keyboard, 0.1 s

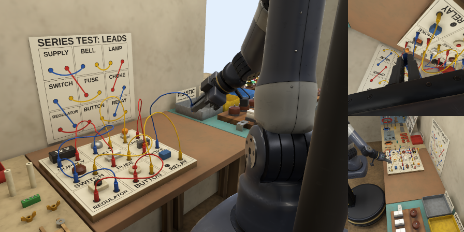R 71 267 820, -58 68 45, -13 47 -87, 10. Base. Camera 467, 0 34 94, 100 0 0

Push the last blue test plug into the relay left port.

> a7 f12 s19 k3 e2 j3 x10
